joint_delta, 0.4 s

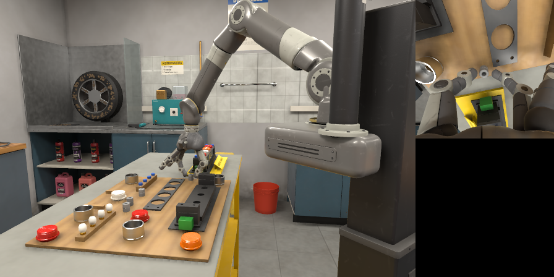R joints -4 50 8 95 -20 39 -26, 641 109 44, 3 3 -100, 84 54 4, 31, tips 0 -28 176, 30 125 157, 0 26 178, -30 125 157. Torso joints 859. Base. Camera -388 689 369, 83 -54 -15, -55 -84 -1

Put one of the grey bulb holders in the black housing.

R500501500500500498501490t500505500i500500500m500496500r500500500 B500500500
